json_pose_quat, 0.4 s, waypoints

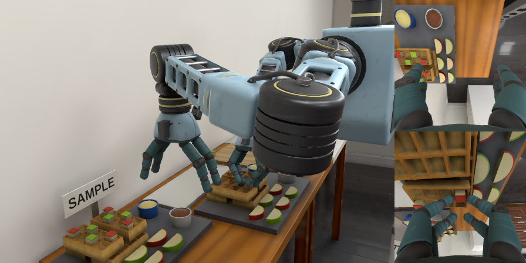R 290 109 939, -2 38 -93, -100 -4 1, 23, tips 19 -20 131, 19 20 131, -19 14 128, -19 -14 129. L 290 385 1052, 0 0 -100, -100 -9 0, 112, tips 19 72 127, 19 -72 128, -19 -73 128, -19 72 127. Base. Camera -127 889 1331, 57 -78 -28, -81 -58 -4
{"right": {"position": [0.290, 0.109, 0.939], "rotation": [0.131, -0.709, 0.679, 0.141], "gripper": 0.023, "thumb": [0.019, -0.020, 0.131], "index": [0.019, 0.020, 0.131], "middle": [-0.019, 0.014, 0.128], "ring": [-0.019, -0.014, 0.129]}, "left": {"position": [0.290, 0.385, 1.052], "rotation": [0.000, 0.738, -0.675, -0.001], "gripper": 0.112, "thumb": [0.019, 0.072, 0.127], "index": [0.019, -0.072, 0.128], "middle": [-0.019, -0.073, 0.128], "ring": [-0.019, 0.072, 0.127]}, "base": [0.000, 0.000, 0.000]}

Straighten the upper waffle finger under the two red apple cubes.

{"right": {"position": [0.290, 0.108, 0.942], "gripper": 0.026, "middle": [-0.019, 0.020, 0.130], "ring": [-0.019, -0.021, 0.131]}, "left": {"position": [0.290, 0.386, 1.052], "middle": [-0.019, -0.072, 0.128]}}
